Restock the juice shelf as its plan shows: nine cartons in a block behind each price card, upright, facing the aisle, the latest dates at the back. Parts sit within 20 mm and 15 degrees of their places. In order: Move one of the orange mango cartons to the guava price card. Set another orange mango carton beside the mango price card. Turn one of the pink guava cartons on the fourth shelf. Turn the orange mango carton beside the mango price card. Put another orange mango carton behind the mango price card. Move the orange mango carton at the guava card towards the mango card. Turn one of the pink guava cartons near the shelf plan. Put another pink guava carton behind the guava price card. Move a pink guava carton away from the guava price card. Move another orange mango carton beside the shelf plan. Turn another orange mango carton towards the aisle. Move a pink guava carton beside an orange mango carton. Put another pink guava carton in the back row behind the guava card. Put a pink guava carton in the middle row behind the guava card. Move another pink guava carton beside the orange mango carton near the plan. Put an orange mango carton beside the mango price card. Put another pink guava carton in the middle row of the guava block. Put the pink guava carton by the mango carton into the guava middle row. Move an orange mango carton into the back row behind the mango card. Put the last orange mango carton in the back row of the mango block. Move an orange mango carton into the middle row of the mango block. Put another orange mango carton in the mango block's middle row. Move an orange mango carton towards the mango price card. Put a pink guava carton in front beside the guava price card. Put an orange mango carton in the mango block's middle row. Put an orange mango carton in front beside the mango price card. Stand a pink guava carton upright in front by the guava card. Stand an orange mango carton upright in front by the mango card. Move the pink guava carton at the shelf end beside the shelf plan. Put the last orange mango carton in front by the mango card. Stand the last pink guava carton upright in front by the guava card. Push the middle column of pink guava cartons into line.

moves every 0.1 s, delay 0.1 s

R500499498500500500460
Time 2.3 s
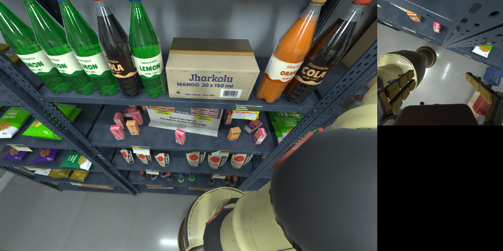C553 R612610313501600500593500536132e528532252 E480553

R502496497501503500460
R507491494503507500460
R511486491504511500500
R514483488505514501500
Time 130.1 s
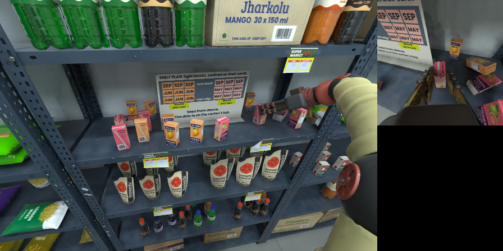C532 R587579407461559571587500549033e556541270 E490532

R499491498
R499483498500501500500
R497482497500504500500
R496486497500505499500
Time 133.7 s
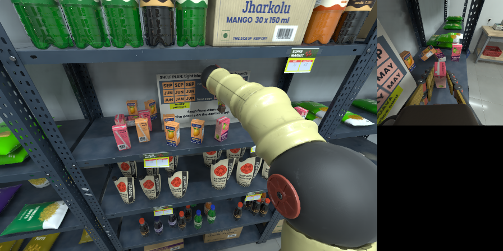C532 R570572402579552533540498408032e536541274 E490532

R495501498501514500500
R497502498500510500500
R499501498500506501500
hold
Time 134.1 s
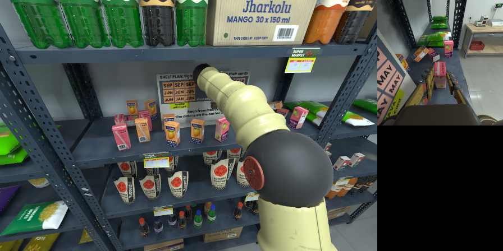C532 R568573402583552518522500402032e533545286 E490532

R502499498500500500500
R502499499
hold
hold
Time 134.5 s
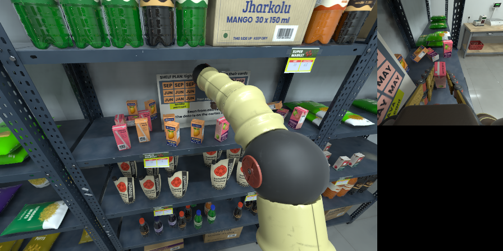C532 R568573402583552518521500402032e533545287 E490532

hold
hold
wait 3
R503499499
hold
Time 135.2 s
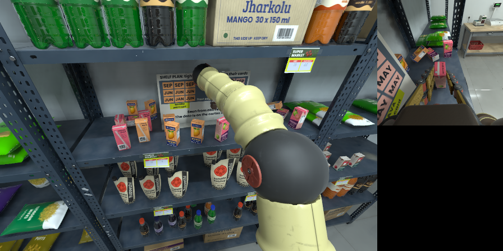C532 R568574402583552518521500402032e533545287 E490532

hold
hold
R499503499500502502500
R497508499500504504500
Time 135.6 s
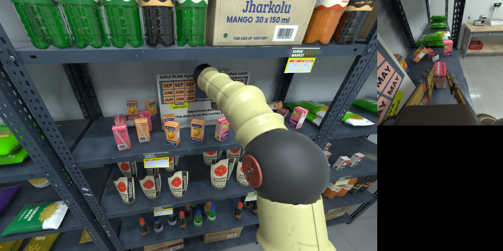C532 R568574402583553518521500402032e533545287 E490532

R498510499499503505500
R500508499499501505516
hold
R501500498
